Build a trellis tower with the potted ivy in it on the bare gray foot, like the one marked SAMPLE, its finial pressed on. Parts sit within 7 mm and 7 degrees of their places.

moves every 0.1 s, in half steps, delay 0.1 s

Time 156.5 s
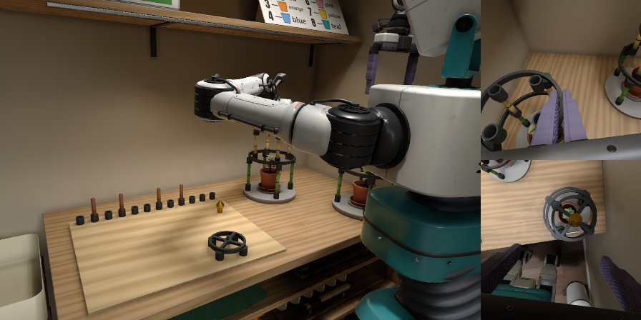C516 R620519509500600500596500528128e682475474 L552560542549565558577499436007e489522434

hold
L500502500
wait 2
L501500499
L501500499500500500510
L501500499500500500506
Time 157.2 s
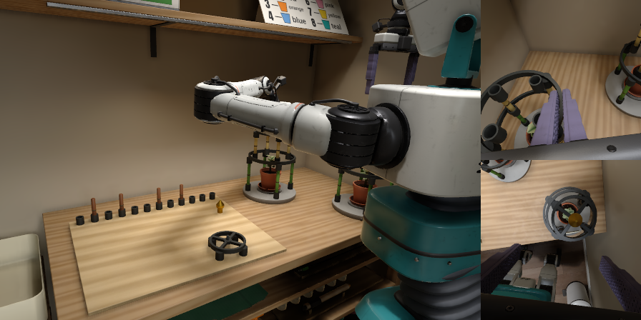C516 R620519509500600500596500528128e682475474 L552561542549565558577499436008e489523434

hold
hold
L500500500
L500496500
L500492497
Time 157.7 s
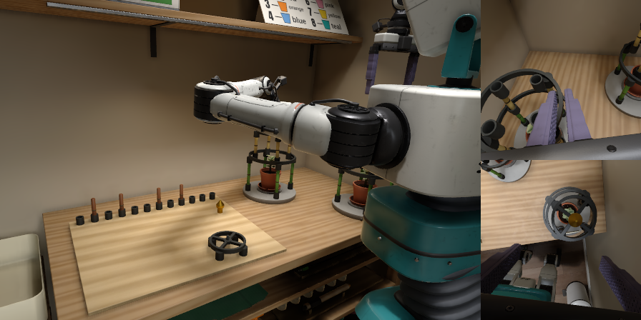C516 R620519509500600500596500528128e682475474 L552561542549565558577499436014e489522434

L499488496
L499482496
L496476496
L493476496
L494486497
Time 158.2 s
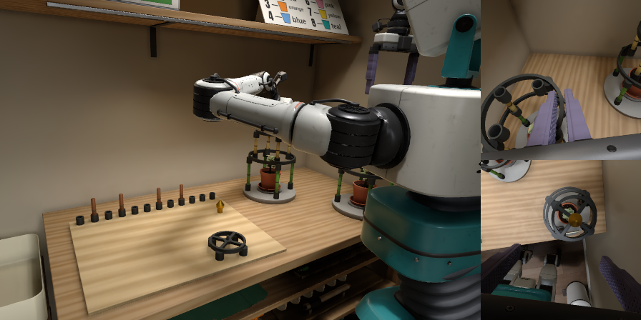C516 R620519509500600500596500528128e682475474 L551556541549565558577499436014e489520433

hold
hold
L499486499e500488497
L494470494501500501500e499480493
L480456489501498501500
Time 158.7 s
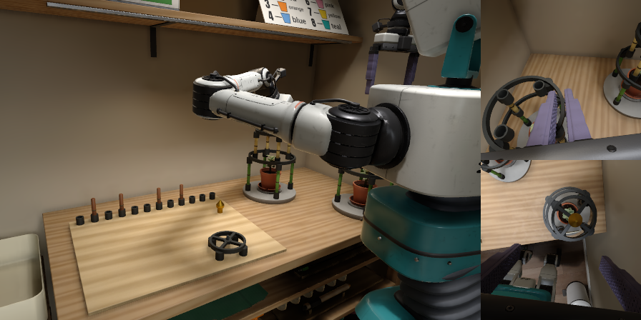C516 R620519509500600500596500528128e682475474 L550552541549565558577500436014e489518432

L464452482500496500516
L440462470500494500500
L419482460500490500500
L410502454500488500500
L409518453500488500500
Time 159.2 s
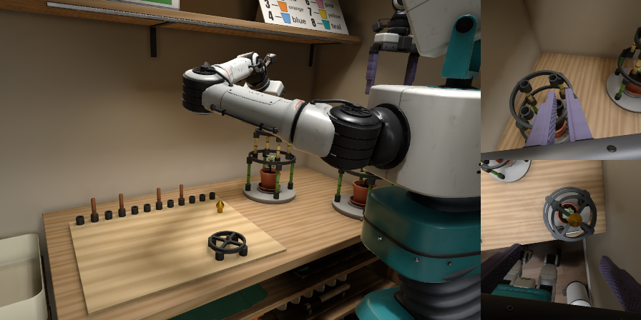C516 R620519509500600500596500528128e682475474 L535544533545564562581500441030e481517419

L410532454500490500500
L413540457500488500500
L418546458500488500500e479518432
L419550460499488499500
L419552463499488499500
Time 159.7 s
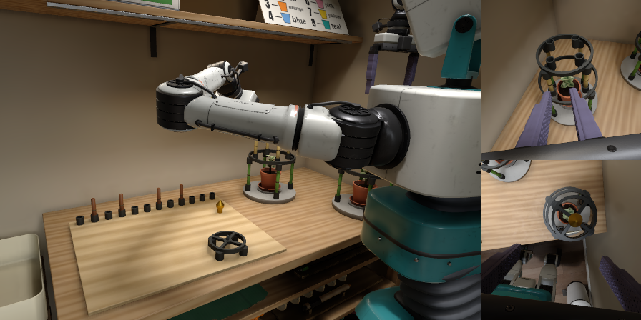C516 R620519509500600500596500528128e682475474 L511554521538564567587500451030e474523400

L418558464499488501500
L418560467499486501500
L419560471500486500500
L421562473500488500500
L422566474500488500500
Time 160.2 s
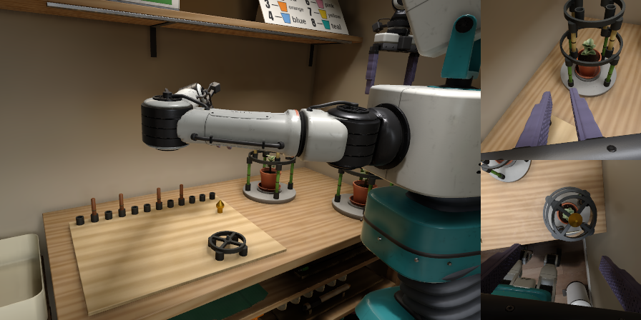C516 R620519509500600500596500528128e682475474 L489570511530564571592500462030e473529388

L422568477500488500500
L422568480499490501500
L422568482499490501500
L426570487500490500500
L432568492500492500500
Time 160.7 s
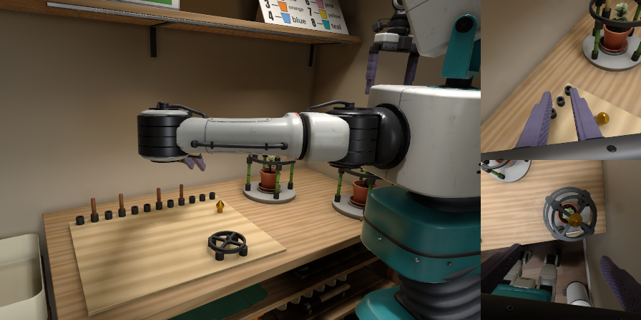C516 R620519509500600500596500528128e682475474 L468589506522564573596500471030e473533385

L441560495500494500500
L456546499e502508521
L473534502499496501500
L487518504
hold
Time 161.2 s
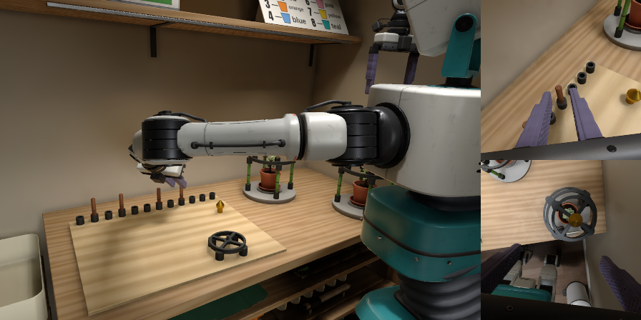C516 R620519509500600500596500528128e682475474 L456602505520564574597500475030e473536390

hold
hold
L503506508
L507514518
L510524527
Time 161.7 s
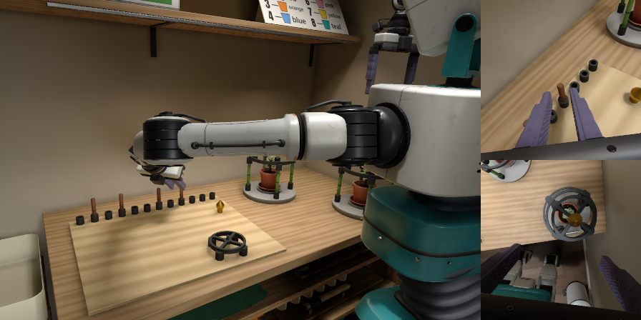C516 R620519509500600500596500528128e682475474 L456603506519565574597500475030e474537392

L507528530
L506524528
L504516521
L503508511
hold
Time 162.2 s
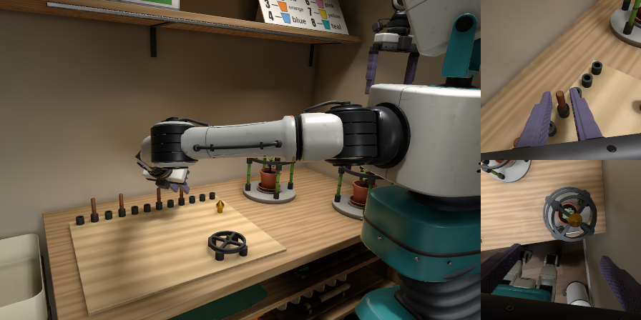C516 R620519509500600500596500528128e682475474 L458609513519565574597500475030e475540399

hold
L500500500501500501471
hold
hold
hold
